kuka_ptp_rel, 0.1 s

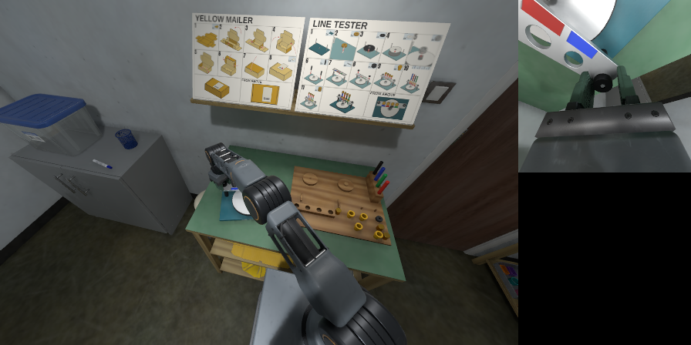R joints -47 69 43 0 68 160, 490 460 110, -1 0 -100, -92 40 1, 38. Torso joints 548. Base. Camera 16 184 774, 65 15 -74, 22 -98 0

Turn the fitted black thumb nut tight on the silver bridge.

GRIP(38.8)
